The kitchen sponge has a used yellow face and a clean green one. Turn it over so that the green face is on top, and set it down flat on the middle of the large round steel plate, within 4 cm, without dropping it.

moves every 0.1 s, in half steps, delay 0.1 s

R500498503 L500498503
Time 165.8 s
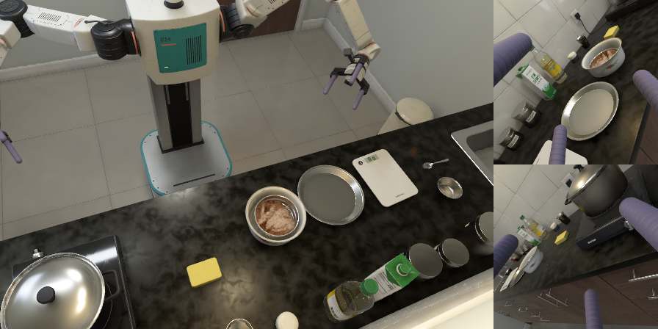C557 R343720388567507426426495433116e309709533 L603708461453507412421541546116e565633526

R527500496495494506500
R570506488487484515500
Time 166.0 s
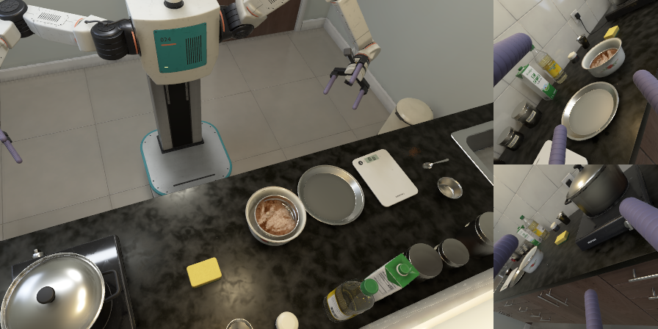C557 R345720387568507427427493432116e309709532 L603708461453507412421541546116e565633526

R596510481484480523500
R603510479482478524500
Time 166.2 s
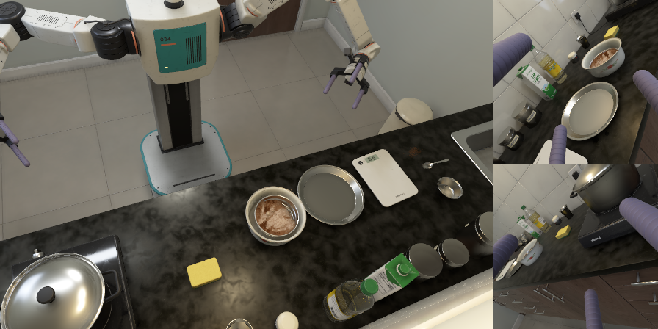C557 R356721385573509432434483427116e308710526 L603708461453507412421541546116e565633526

R603510482481478526500
R602510484481478526500
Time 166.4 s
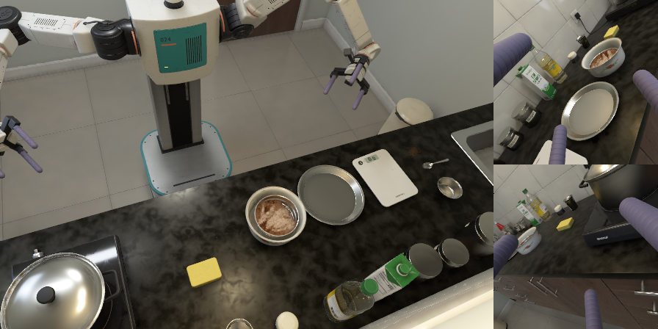C557 R368723383578511438443471423116e306710519 L603708461453507412421541546116e565633526

R599510481482478524500
R600512480482476524500
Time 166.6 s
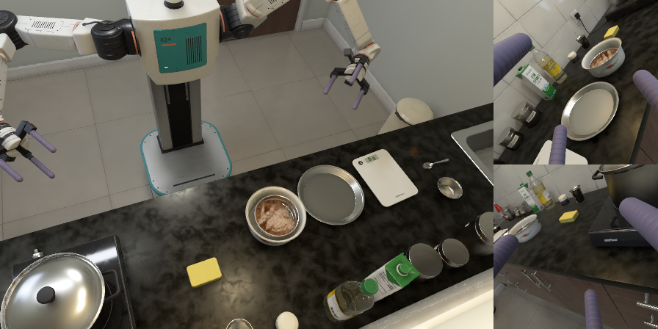C557 R379724380582515444453460421116e306710512 L603708461453507412421541546116e565633526

R600512480482476524500
R599512478482478524500
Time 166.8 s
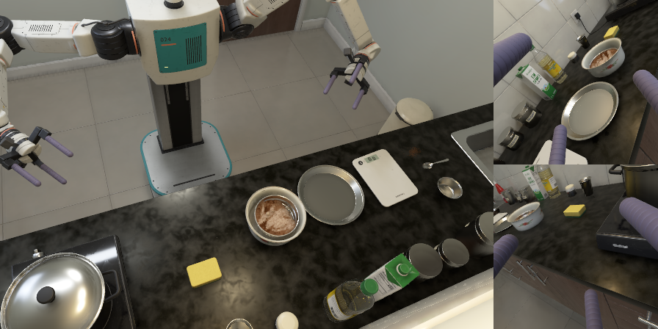C557 R390726378585519451465451420116e305709502 L603708461453507412421541546116e565633527

R597512477482478524500
R597512474482478524500
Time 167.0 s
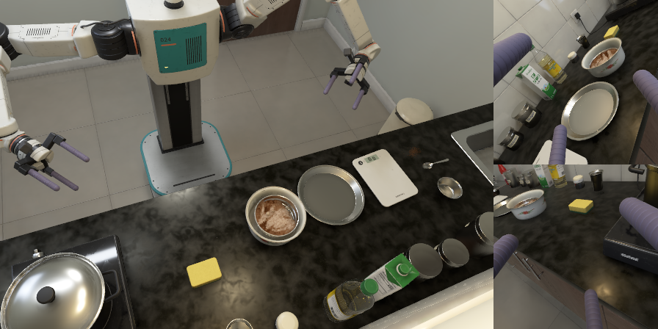C557 R401727375587524457477443421116e306707492 L603708461453507412421541546116e565633527

R597514471481478523500
R595516470481478523500
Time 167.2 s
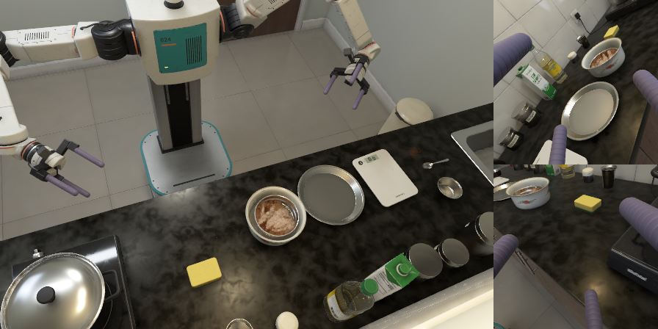C557 R412729371588529463490435424116e309706481 L603708461453507412421541546116e565633527

R594514469482480524500
R594514469481480526500
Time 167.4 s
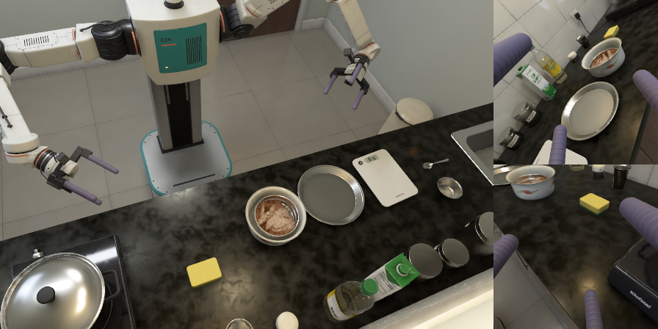C557 R423731367588535469502430429116e313705470 L603708461453507412421541546116e565633527

R591514466481478526500
R589516462482478524500
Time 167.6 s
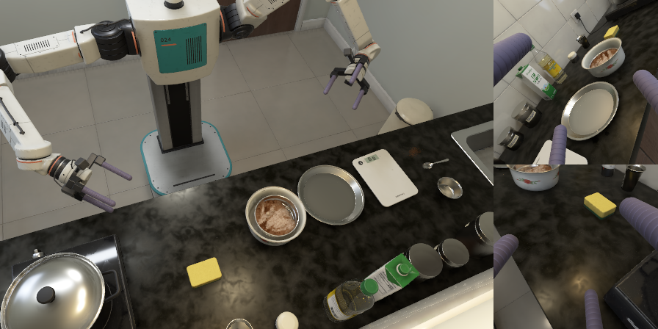C557 R433733364587541474516426435116e318704459 L603708461453507412421541546116e565633527

R589516459482480524500
R587516458482480524500
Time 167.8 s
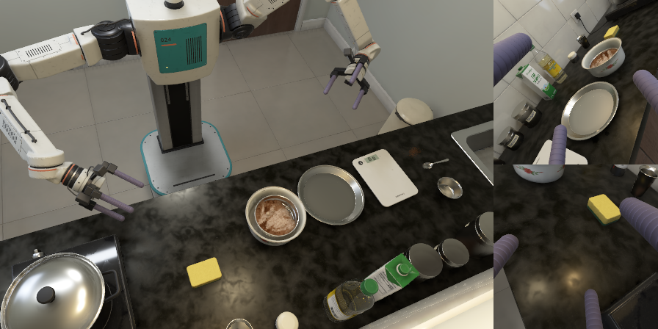C557 R444735359585548478528424442116e326703448 L603708461453507412421541546116e565633527

R584516456481478526500
R584518453479478525500
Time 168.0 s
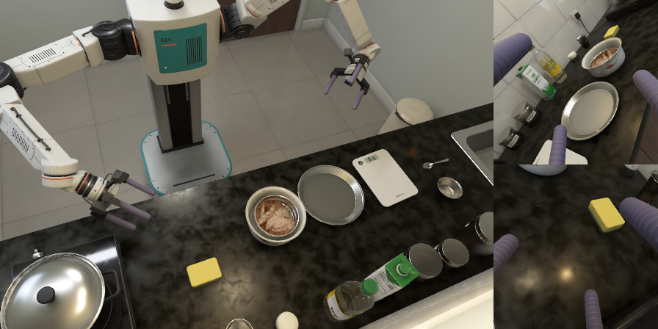C557 R453737354582554482540423450116e335701438 L603708461453507412421541546116e565633527

R581518450481480523500
R575520448482480524500e605492431
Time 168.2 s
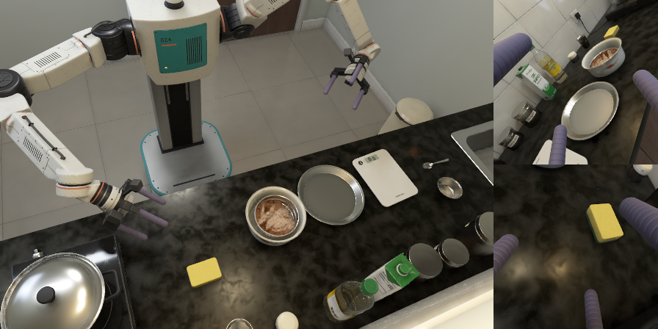C557 R463740348578560485551424460116e346699430 L603708461453507412421540546116e565633527

R570518447482480524500e609498438
R567518444482482521500
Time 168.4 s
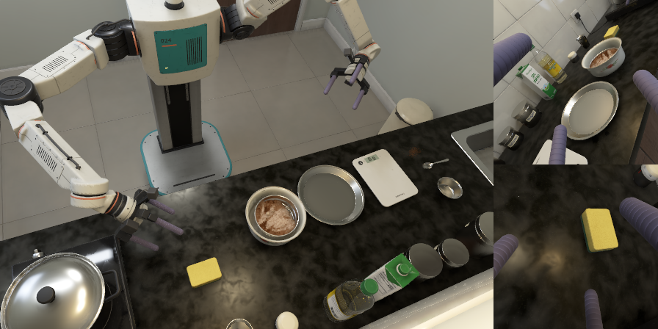C557 R471742342574567488561427470116e358699423 L603708461453507412421540546116e565633527

R562518445482482521500
R552520447483484520500
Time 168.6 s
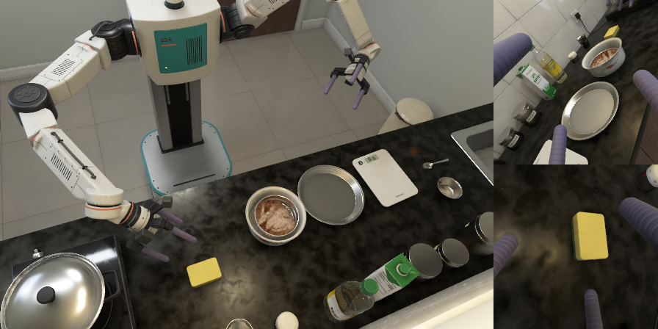C557 R478745336569572489569430480116e370698418 L603708461453507412421540546116e565633527

R545516449485486518500
R538518454486488517500
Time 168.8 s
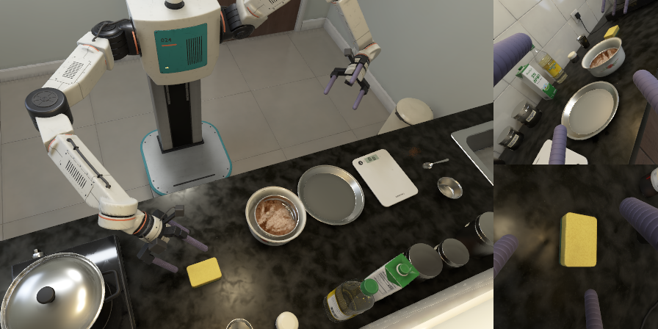C557 R484747330564576489575435488116e382697415 L603708461453507412421540546116e565633527

R533520460488488514500
R527522465490490512500
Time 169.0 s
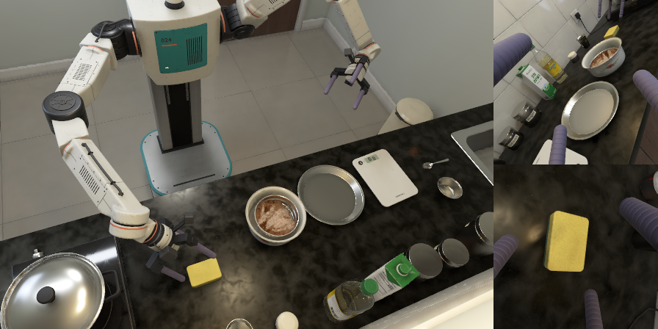C557 R489749325561579489579438495116e394698414 L603708461453507412421540546116e565633527

R515514479492494509500
hold
